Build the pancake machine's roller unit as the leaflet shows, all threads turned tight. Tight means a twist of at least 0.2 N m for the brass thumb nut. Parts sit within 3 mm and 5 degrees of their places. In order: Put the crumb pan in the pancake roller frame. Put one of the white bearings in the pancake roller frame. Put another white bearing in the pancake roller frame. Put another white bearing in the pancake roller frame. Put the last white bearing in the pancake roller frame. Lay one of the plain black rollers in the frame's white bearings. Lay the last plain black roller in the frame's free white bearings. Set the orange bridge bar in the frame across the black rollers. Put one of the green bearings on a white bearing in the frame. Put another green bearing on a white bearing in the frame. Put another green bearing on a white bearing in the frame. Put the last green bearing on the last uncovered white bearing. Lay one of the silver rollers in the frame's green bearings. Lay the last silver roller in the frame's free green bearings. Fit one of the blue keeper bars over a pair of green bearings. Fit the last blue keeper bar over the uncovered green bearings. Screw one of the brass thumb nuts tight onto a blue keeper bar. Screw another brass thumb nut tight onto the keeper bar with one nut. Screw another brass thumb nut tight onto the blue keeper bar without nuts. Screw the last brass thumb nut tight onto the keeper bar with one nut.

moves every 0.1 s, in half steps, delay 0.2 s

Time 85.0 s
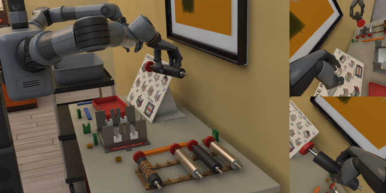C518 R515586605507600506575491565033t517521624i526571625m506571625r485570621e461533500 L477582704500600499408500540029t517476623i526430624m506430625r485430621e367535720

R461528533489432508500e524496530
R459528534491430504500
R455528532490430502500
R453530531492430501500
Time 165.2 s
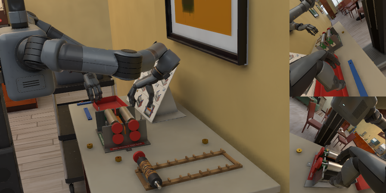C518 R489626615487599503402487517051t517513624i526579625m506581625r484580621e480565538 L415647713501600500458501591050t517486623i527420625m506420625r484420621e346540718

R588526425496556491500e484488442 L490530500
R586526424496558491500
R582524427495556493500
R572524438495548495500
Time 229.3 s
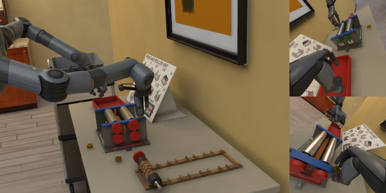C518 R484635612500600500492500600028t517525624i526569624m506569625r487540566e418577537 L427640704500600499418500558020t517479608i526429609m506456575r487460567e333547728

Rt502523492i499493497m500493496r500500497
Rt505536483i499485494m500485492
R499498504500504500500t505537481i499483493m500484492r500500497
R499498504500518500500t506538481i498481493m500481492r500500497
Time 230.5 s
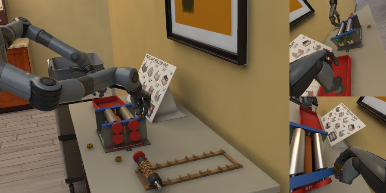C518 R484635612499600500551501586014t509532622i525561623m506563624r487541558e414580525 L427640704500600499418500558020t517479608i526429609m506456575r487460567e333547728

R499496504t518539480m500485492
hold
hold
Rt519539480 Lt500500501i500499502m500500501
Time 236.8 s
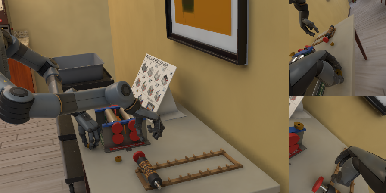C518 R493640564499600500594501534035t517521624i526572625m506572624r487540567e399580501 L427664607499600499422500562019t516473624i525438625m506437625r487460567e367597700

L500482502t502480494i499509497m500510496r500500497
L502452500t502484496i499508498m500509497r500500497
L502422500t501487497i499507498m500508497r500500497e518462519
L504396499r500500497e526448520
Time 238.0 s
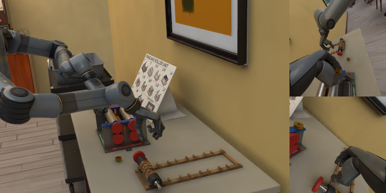C518 R493640564499600500594501534035t517521624i526572625m506572624r487540567e399580501 L444625603499600499427500568017t516471623i525439625m506438625r487459557e384575700

Lt502484495i499507498m500509496r500499499
Lt502487496i500506498m500508497
hold
hold
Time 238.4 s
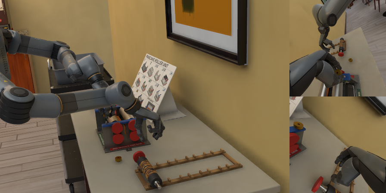C518 R493640564499600500594501534035t517521624i526572625m506572624r487540567e399580501 L449628601500600499428500570017t516471623i525439625m506438625r486458557e386576696

hold
hold
hold
L496510501500500498500
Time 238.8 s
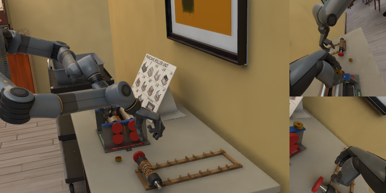C518 R493640564499600500594501534035t517521624i526572625m506572624r487540567e399580501 L449628601500600499428501570017t517472623i525439624m506438625r486457556e386577697

L496520499499500496500
L498522498
L500516498500496498500
L500512498502472500500
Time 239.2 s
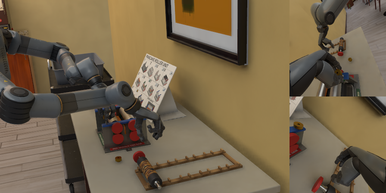C518 R493640564499600500594501534035t517521624i526572625m506572624r487540567e399580501 L449631601501600499428502570017t517472623i525439624m506438625r486457556e385578697

L500508498502446500500
L502506498500434500500t501484496m500508496e499540470
L502500498500436500500t502482495i499507498m500509496
L502498500500460498500t502480494i499508497m500510495
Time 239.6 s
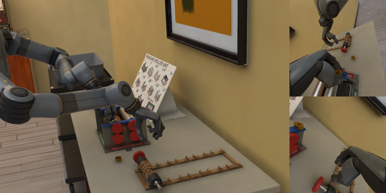C518 R493640564499600500594501534035t517521624i526572625m506572624r487540567e399580501 L449634601502600500412501548017t517472623i525439624m506438625r486457556e384584694

L500498500500486498500
L500498500
Lt502483495i500506498m500509496
Lt501486496i500505499m500507497
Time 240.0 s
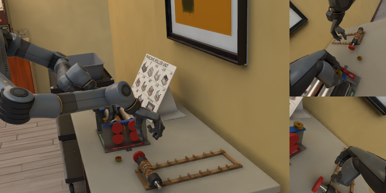C518 R493640564499600500594501534035t517521624i526572625m506572624r487540567e399580501 L449634601502600500403502525016t516472623i525440624m506438624r486457556e384589689

L500506500
L500510500500504500500
L500508500500528500500
L500502500500556500500
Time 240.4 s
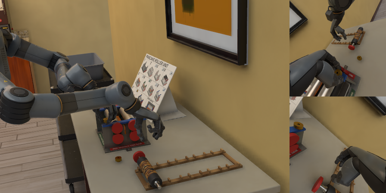C518 R493640564499600500594501534035t517521624i526572625m506572624r487540567e399580501 L449634601502600500403502525017t516472623i525439625m506438624r486457556e384589689

L498502502500576500500t502483496m500508497
L498504502500586500500t502481495i500507498m500509497e514432532
L499504504500586500500t503480494i499508497m500510496
L501504506500582500500
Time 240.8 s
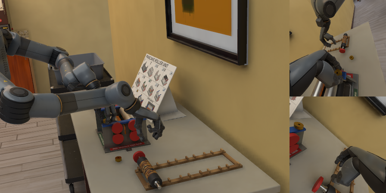C518 R493640564499600500594501534035t517521624i526572625m506572624r487540567e399580500 L448635601502600500424502565017t516472623i525440625m506438624r486457556e384583695

L503504506500576502500e526454487
L503502506500570502500t501481494
L503502504498548500500
L503502504498520500500
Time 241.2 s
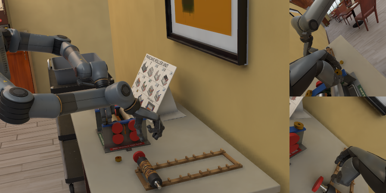C518 R493640564499600500594501534035t517521624i526572625m506572624r487540567e399580501 L448635601502600499475502597016t517471623i525439624m506438624r486457556e390569695

hold
hold
R502490489 L505502503498500500500t501483495
R504478479 L504500501494500501500t500492498i500504499m500504498
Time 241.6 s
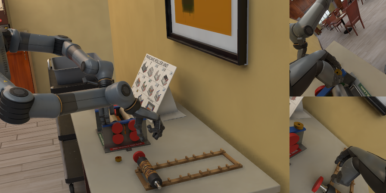C518 R493640564499600500594501534035t517521624i526572625m506572624r487540567e399580500 L448635601501600497490503599016t517471623i525439624m506438625r486457556e391569693

R509458460 L505496493490500502500t500501500i500499500m500499500
R512440441 L509494484490500502500
R512434433 L520494478494496499500t500500499i500498500m500498500
R511436433 L528498475498490500500t499498499i500497500m500497500
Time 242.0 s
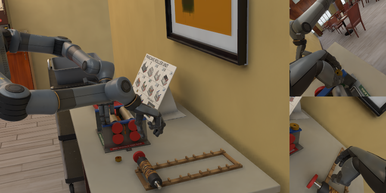C518 R494632558500600500594500534034t517521624i526572625m506572624r487540567e398577498 L449634601500600492490508599020t518475624i525439624m506438624r486457556e391570693

R507452448 L524500465500488500500t500497499i500496500m500495500
R504472467 L511500459500488500500t500499499i501491500m500492500r500502504
R502488486 L491500463498488500500r500503506
L477498472498488500500t503498500r500502507e500492502
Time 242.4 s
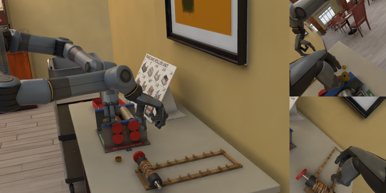C518 R496621545500600500594500534034t517521624i526572625m506572624r487540567e395568492 L454634595501600491483509598031t515481624i525435624m506434624r486457556e393571689

L465500488500488500500t505498500r500501506
R497498505 L461502507500486500500t506500501r500500505
L468504524500486500500t506504501
L484504537500486500500t504506501
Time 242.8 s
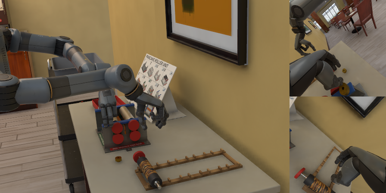C518 R496620544499600500594501534034t517521624i526572625m506572624r487540567e395567491 L450633590502600491475509596030t515475622i526428624m506428624r487460564e394570689

L505504540500486502500t501507501
L522504535500488502500t498507501
L533500516500488500500t497505501
L539500501500488500500t495502500
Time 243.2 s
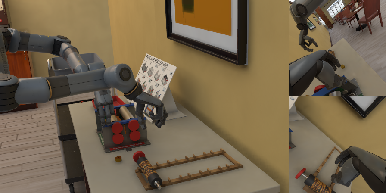C518 R496619545499600500594501534034t517521624i526572625m506572624r487540567e395567491 L448634598502600491465509593035t522480623i526428624m506428624r487460566e389570695

R502500498 L533500482500488500500t495499500
R501500496 L523500468500488500500t496495500
L504500463500488500500t499493500
L486498464500488498500t502491499
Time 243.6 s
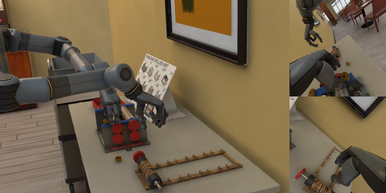C518 R496619545499600500594501534034t517521624i526572625m506572624r487540567e395567492 L455634597503600492456509589043t515488624i526428624m506428624r487460566e390571693

L469498473500488498500t505491499
R496498499 L457500487498488500500t509492500
L459504509498486502500t509500501
L471504530500486502500t506505501e477508530
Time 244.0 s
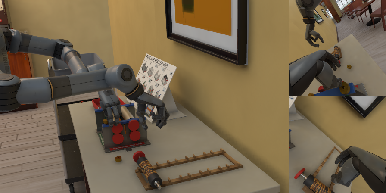C518 R497620544499600500594501534034t517521624i526572625m506572624r487540567e395567491 L453634592505600492449509586030t512474622i526428624m506428624r487460566e391574691

R501500506 L493502540500486500500t503507501
L513502536500488500500t500505501
R502502502 L529504525500488500500t497505501
L541502513500488500500t494504500
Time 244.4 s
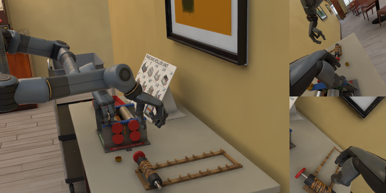C518 R496619544499600500594501534034t517521624i526572625m506572624r487540567e395567491 L449634597505600492441509580032t522476623i526428624m506428624r487460566e387576696

L540500495500488500500t493499500
L533498478500488500500t494495499
L516498465500488500500t497492499
R499500496 L497498460500488498500t501491499
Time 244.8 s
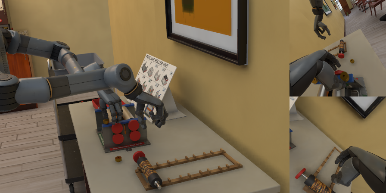C518 R496619545499600500594501534034t517521624i526572625m506572624r487540567e395567492 L456634600505600493433509574043t516488624i526428624m506428624r487460566e387577695

R497498494 L478498465500488498500t504491500
L461498476500488500500t508493500
L456500494500488500500t510500501
L464504516500488500500t508506502
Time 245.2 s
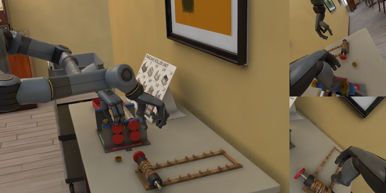C518 R497620544499600500594501534034t517521624i526572625m506572624r487540567e395567491 L456634594506600494427509568029t510473622i526428624m506428624r487460566e388580691

R499498506 L484504535498486500500t504508502
L503500540498486500500t500505501e484498523
L520502533500488502500t497504500
L534502522502488500500t494503500
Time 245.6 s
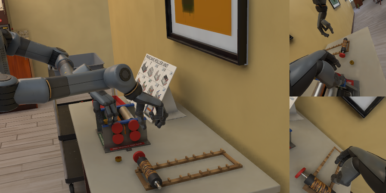C518 R496619544499600500594500534034t517521624i526572625m506572624r487540567e395567491 L450634597507600493421509560032t522476624i526428624m506428624r487460566e384584694

L541500505502488500500t493499499
L538500487500488500500t495494499
L525500471500488500500t498491499
R501502496 L507498460500490498500t501490499
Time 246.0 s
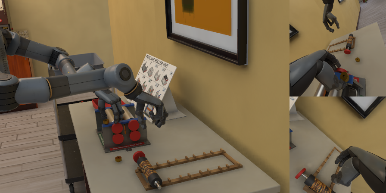C518 R496619545499600500594501534034t517521624i526572625m506572624r487540567e395567492 L456635602507600495415508552043t515487624i526428624m506428624r487460566e384584694

L487496460500490498500t504491500
R495498495 L468498467498488500500t507494500
L459500487498488500500t508501501
L463502509500488500500t506505502
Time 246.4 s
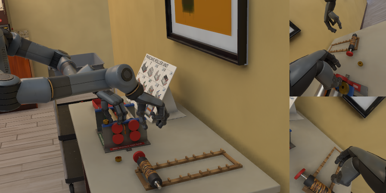C518 R497620545499600500594501534034t517521624i526572625m506572624r487540567e395567492 L458634596508600496411509545028t512472622i526428624m506428624r487460566e386586688

R499498504 L477502529500488500500t503507502
R501500508 L492500538500488500500t500505501e486498523
L511502539500486502500t497505500
L528502532502486500500t495504500
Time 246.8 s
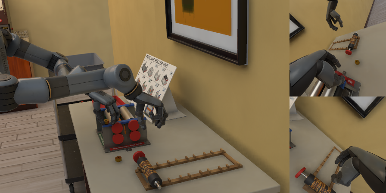C518 R496619544499600500594500534034t517521624i526572625m506572624r487540567e394567491 L451634598508600495407509537031t522475624i526428624m506428624r487460566e383589690

R502500500 L538502518502488500500t494500499
L540500499500488500500t495495499
L533500480500488500500t498491499
L518498464500490498500t501489499
